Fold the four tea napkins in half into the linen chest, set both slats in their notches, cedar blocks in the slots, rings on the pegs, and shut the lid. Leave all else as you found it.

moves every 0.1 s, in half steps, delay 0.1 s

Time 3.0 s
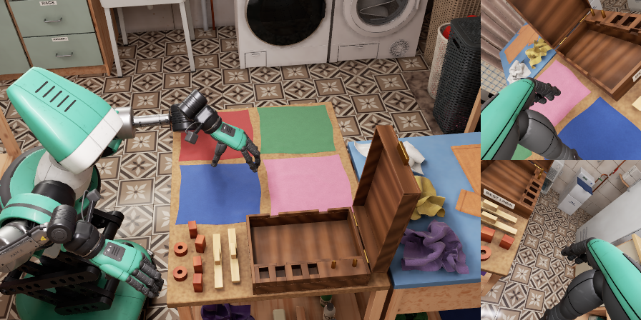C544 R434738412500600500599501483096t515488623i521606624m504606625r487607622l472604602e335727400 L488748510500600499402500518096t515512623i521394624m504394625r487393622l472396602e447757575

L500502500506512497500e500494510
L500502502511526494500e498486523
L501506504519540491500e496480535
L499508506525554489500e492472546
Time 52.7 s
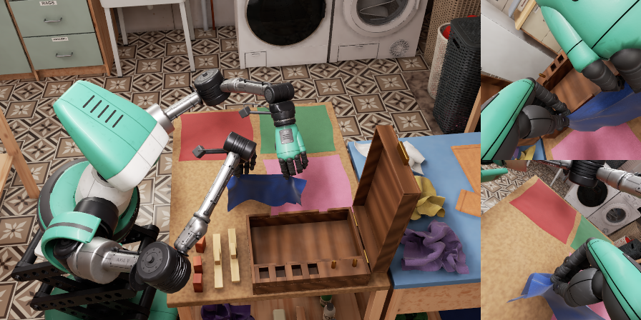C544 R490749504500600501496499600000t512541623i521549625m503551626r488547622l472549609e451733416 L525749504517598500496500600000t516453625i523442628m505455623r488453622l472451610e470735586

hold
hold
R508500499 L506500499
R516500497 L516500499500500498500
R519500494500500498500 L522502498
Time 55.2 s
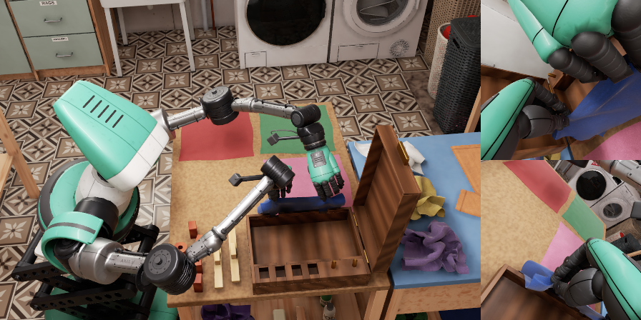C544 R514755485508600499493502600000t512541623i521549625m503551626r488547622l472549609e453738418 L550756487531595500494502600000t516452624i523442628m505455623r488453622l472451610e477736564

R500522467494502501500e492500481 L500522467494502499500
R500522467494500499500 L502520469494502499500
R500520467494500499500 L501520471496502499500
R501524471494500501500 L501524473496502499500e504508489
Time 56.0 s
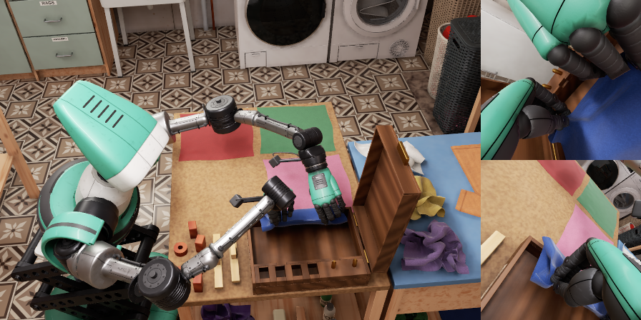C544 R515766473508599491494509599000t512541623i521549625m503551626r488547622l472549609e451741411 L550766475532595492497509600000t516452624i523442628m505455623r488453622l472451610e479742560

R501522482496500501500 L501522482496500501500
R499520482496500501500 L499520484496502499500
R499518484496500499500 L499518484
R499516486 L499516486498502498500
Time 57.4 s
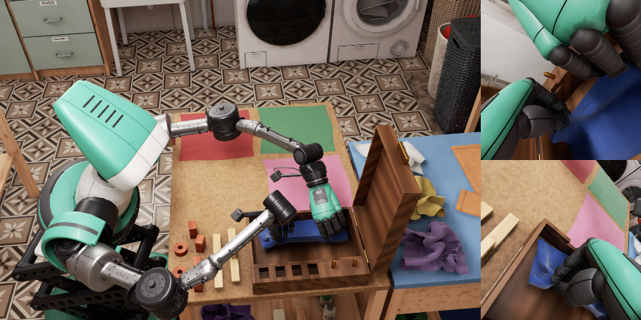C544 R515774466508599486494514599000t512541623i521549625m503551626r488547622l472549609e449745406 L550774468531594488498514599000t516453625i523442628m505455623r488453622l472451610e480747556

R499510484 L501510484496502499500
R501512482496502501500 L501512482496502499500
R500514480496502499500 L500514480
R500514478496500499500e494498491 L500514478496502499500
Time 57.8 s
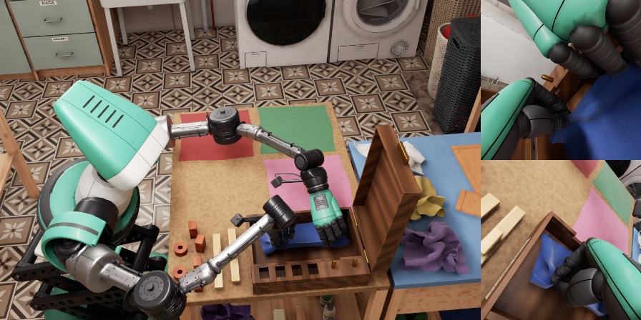C544 R515776462508598483495517598000t512541623i521549625m503551626r488547622l472549609e448746405 L551776464531594485499516599000t516453625i523442628m505455623r488453622l472451610e481749554

R500512478496500501500e492496491 L500512478
R500508478496500501500 L500510478496500499500
R500508476 L500508478
R500506478498500498500 L500506478
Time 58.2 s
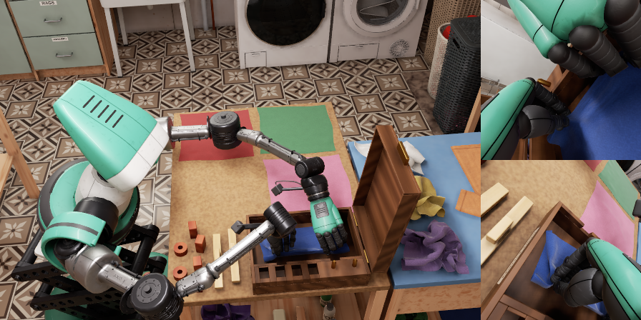C544 R515779457508598481495520598000t512541623i521549625m503551626r488547622l472549609e446746403 L551779459532593482499519598000t516453625i523442628m505455623r488453622l472451610e481751551

R500504480 L500504480
R499504482 L501504482498502500500
R499504486 L501504486
R501502492498500500500 L501502492
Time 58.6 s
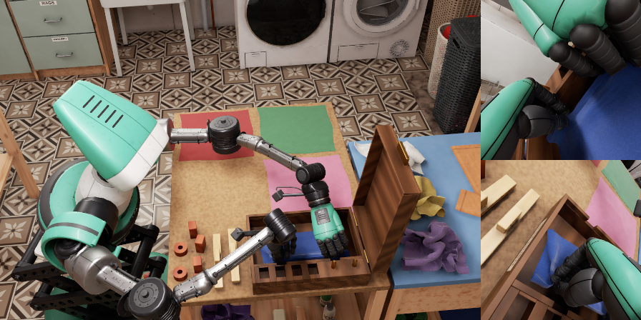C544 R515780453509598480495520598000t512541623i521549625m503551626r488547622l472549609e445747401 L551780456531593481500520598000t516453625i523442628m505455623r488453622l472451610e480752547

hold
hold
hold
Ri498482492r500500499
Rt505520491i499490495m501495496r499504500l499504501 Lt500492497i497510496m500496501r500496500l500496500
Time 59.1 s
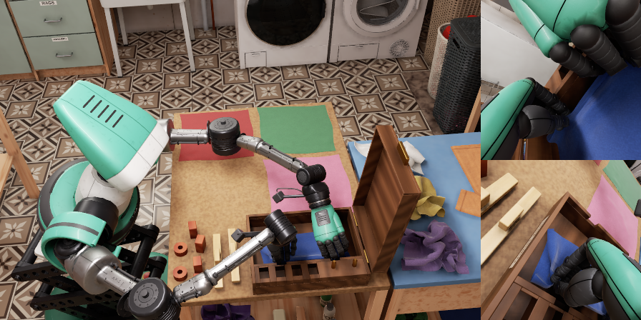C544 R516780453508598479495521598000t512541623i521549625m503551626r488547622l472549609e445747401 L551780455531593481500520598000t516453625i523442628m505455623r488453622l472451610e480752546

Rt504502498i500505500m501506498r499514501l499511501 Lt499509500i498500498m499487502r499486501l499490500
Rt503490501i499508499m501511500r500515500l500516500 Lt500515500i498495498m499482502r500484500l500484500
Rt503486502i499515501m500512500 Li499493499
Rt502486502i499513500r501506499 Lt500515500i499494499m500488502r500492500
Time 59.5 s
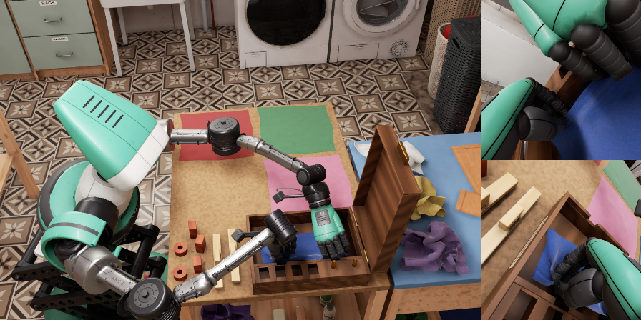C544 R516780453509597479495521598005t515537623i521555625m504559625r487561622l472562610e446747401 L551780456532593481500520598004t515461624i521439626m504445623r488442621l472438610e480752547

Rt500494501i500507500m500503500l501503500 Lt500507500m500489502r500492500l501497500
R499500496t500495501i500501500 Lm500489502r500493500
Lm500490502r500493501
Ri500499500 Lm500490503
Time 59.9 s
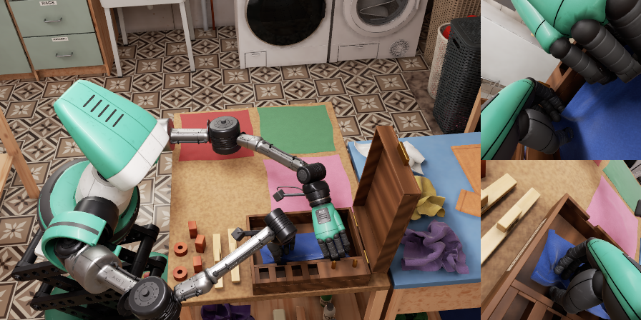C544 R516780453509597479495521598020t515530624i521565625m504565626r488565621l473566610e446747401 L552780457532593481499520598018t515471624i520435625m504440623r488437620l473434610e480752547

R500498498 L494498491i501501500m500489503
R500496500 L495494493
R498492500t500497500 L495492493m500489503r499495501e498488498
R498488502 L493486495m499489503
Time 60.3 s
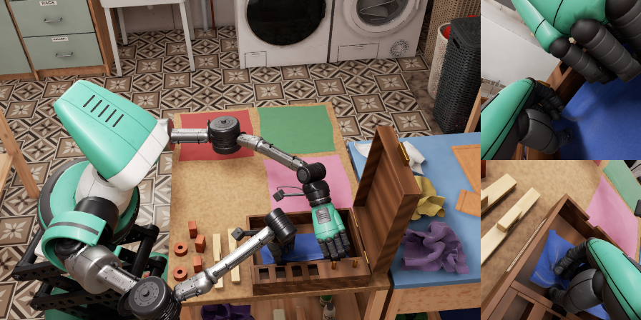C544 R516780453508597479495521598020t515529625i521564625m504564626r488565621l473566610e446746401 L552780457532593481499520598019t515471624i521435625m504438624r488435621l473434610e480752547

R498484502 L493482497r499496501
R499478504t500501500 L496480501m499495502r500500501
R499474506t500502500 L499474504m500498501r500504500
R498468511 L499466508m500501500
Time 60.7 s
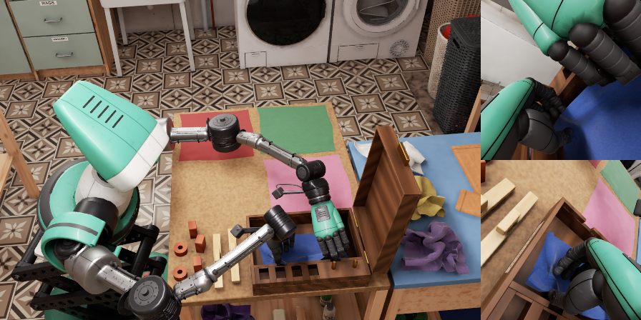C544 R516776454508598479495521598022t515527624i521564625m504564626r488565621l473566610e446745403 L551776456531593481500520598024t515471624i521436625m503428627r487431622l473434610e480749547

R497464515 L498462511m501506498
R497458517t500501500 L497458515m500506498
R497458519e506472519 L498458521m500505499
R498460525 L499458527
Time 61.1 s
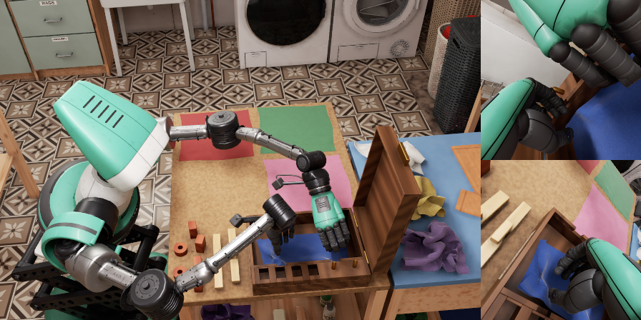C544 R515769456509598480495521598020t515529624i521564625m504564626r488565621l473566610e447742405 L551769459531593481500520598021t515471624i521436625m504433626r487434622l473434610e480747548

R499462527 L499462527
R498478521 L497480519
L499492506
L500498500
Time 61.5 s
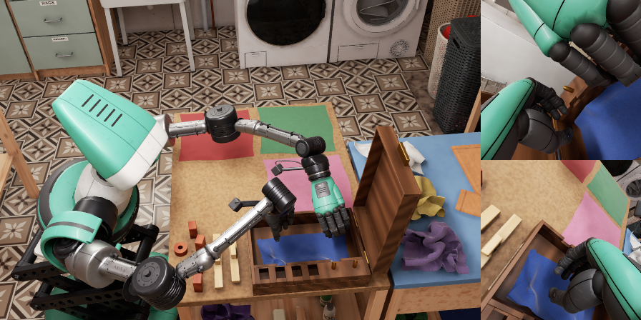C544 R515762462508597479495521598020t515529624i521564625m504564626r488565621l473566610e449738409 L550762464532593481500520598020t515471624i521436625m504436626r487434622l473434610e479743551

hold
hold
hold
hold
R500498500
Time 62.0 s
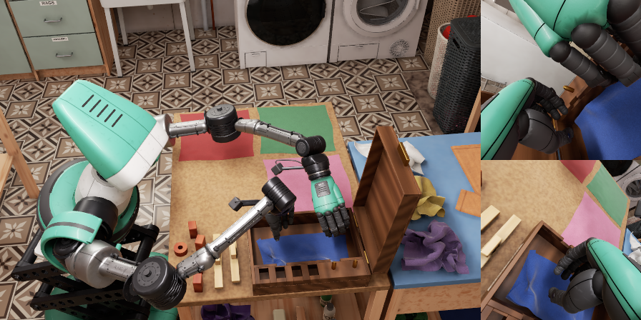C544 R515762461509597479495521598020t515529624i521564625m504564626r488565621l473566610e449738409 L551762464531593481500520598020t515471624i521436625m504436626r487434622l473434610e479743551

hold
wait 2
R501498516502500500500t500495500i500505500m500505500r500505500l500506500 L501498516502500502500t500506500i500494501m500494500r500495500l500494500
R502498534504500499500t500494500i500506500m500506500r500506500 L502498534
R503498550504502499500 L503496548503500504500
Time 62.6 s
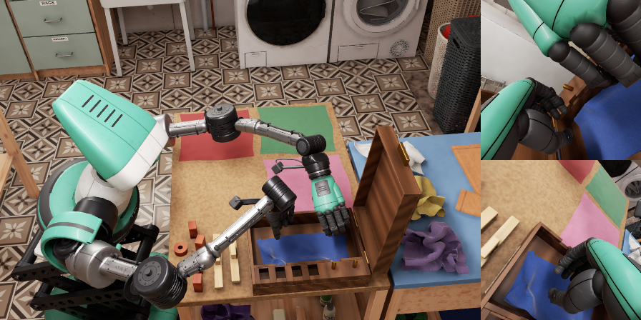C544 R515762464509598480495520598025t515527625i521567625m504567626r488567621l473570610e449738410 L551762466531593482500519598026t515474624i521432626m504433626r487432622l473430610e479743551

R504498556506502499500 L504498556505500503500
R507498562506500499500 L505496560507500505500
R508498566506500499500e515494536 L504498564507500505500e496492535
R507498572508502499500e515492538 L505496570507500505500e495490538
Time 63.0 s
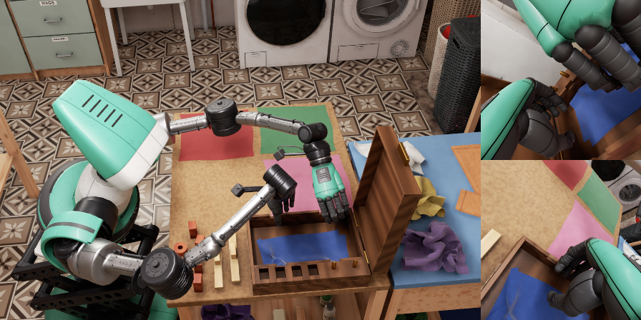C544 R517762478509598485496516599032t515524624i521570625m504570626r488571621l473572610e453738418 L552762480528595486500515599032t515477624i521430626m504430626r487430622l473428610e479743560

R505496574508502499500 L505498574507498507500
R508498576508500499500 L506500576507498507500
R508504578508500501500 L506502576507500507500
R510510577508500501500 L510510575507500507500
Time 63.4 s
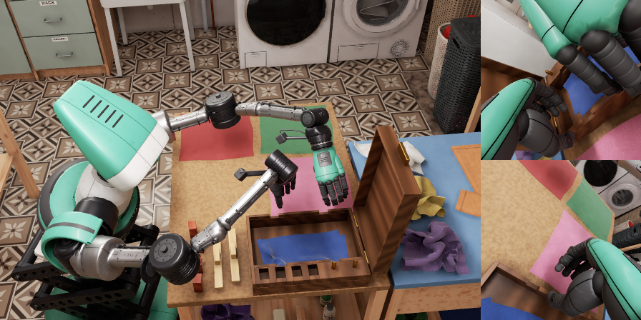C544 R519761492509599489496511599032t515524624i521570625m504570626r488571621l473572610e455737424 L553762494525596490498510599032t515477624i521430626m504430626r487430622l473428610e478743566

R512516577508500499500e513506550 L512516575508498509500
R514518575508500499500e509504551 L511518573508498509500
R513518571508500499500 L511516571508498509500
R511518569508498501500 L510516567507498507500
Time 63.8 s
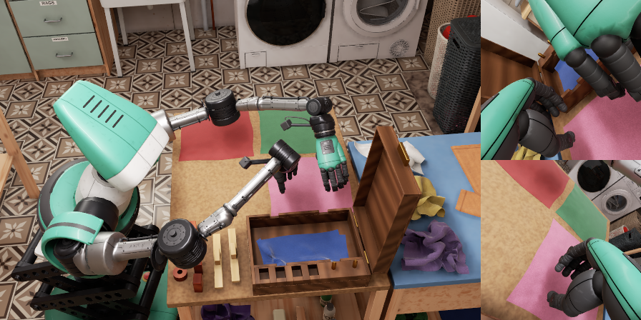C544 R522765510509600495496505600032t515524624i521570625m504570626r488571621l473572610e459739439 L556765511519598496497505600032t515477624i521430626m504430626r487430622l473428610e478744571

R510520563508498499500e505502550 L510518563505498507500
R512526553506500499500e502502542 L512526553503500508500
R513532540e503512538 L511534539503500506500
R512536532504500499500e506522531 L509536529503500504500
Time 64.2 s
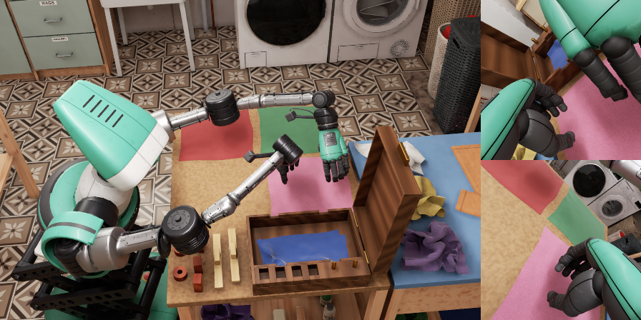C544 R524770521509600499496501600032t515524624i521570625m504570626r488571621l473572610e460740447 L558770522514599499496502600032t515477624i521430626m504430626r487430622l473428610e478745572

R511532526e503518526 L509532525503500504500
R507516515e501508516 L505516515
R501504506502500500500e501502506
L498498500500500500500
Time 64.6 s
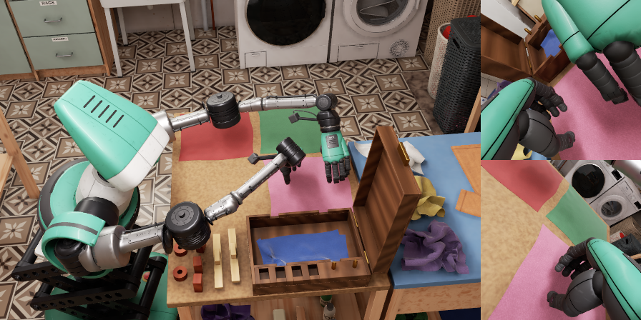C544 R526775525509600501496500600032t515524624i521570625m504570626r488571621l473572610e460743453 L559776527512599500496501600032t515477624i521430626m504430626r487430622l473428610e478747572

hold
hold
R500506500 L500506500
R500512500 L500512500
